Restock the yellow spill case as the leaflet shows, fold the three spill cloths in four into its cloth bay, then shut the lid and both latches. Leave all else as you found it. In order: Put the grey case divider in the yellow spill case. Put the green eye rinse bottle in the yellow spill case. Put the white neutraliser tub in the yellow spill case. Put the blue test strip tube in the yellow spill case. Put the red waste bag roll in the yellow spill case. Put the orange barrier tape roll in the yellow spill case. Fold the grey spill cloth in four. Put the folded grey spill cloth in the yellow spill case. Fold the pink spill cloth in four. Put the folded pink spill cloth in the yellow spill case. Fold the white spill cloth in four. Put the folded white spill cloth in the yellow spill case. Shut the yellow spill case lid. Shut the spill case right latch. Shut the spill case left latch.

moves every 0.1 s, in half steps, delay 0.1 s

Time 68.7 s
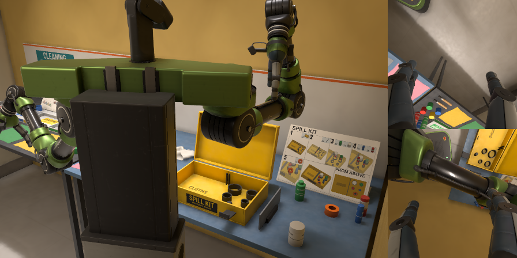C522 R562568501500600500520500598126t500425646i512574647m488574647e585592541 L301653591500600500401500485126t500575645i512426647m488426647e367646542

hold
hold
B501500499
B506502490
B515504474
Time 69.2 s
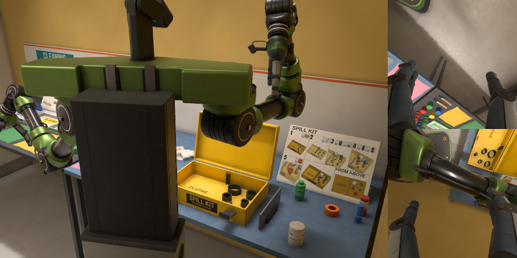C522 R562568501500600500520500598126t500425646i512574647m488574647e586592541 L301653591500600500401500485126t500575645i512426647m488426647e368646544

R502500501 B525506457
B534507444
B540508435
L503498502 B542509430
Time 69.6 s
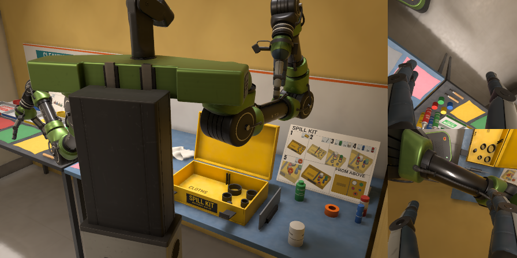C522 R566568499500600500533500595126t500425646i512574647m488574647e596592536 L319653623501600500400501498126t500575645i512426647m488426647e381646571

B541509430
B538508436
B532506446
B523505461
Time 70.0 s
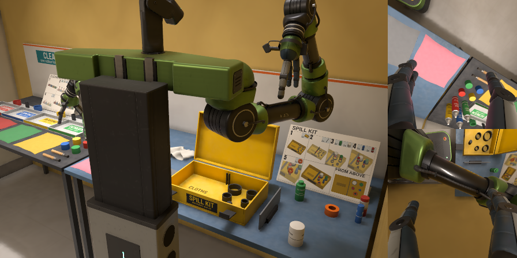C522 R572568498500600499550501587126t500425646i512574647m488574647e609592526 L354653666500600500402500517126t500575645i512426647m488426647e403646600

B513503478
hold
hold
hold
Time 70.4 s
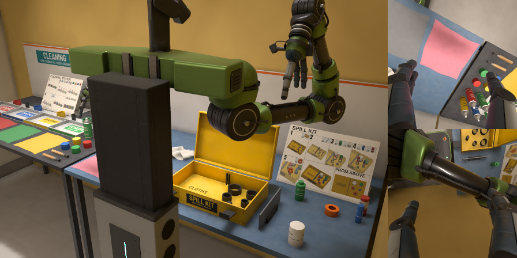C522 R574568496500600500555500584126t500425646i512574647m488574647e611592524 L366653676500600500403500523126t500575645i512426647m488426647e408646606

hold
R505502503
hold
hold
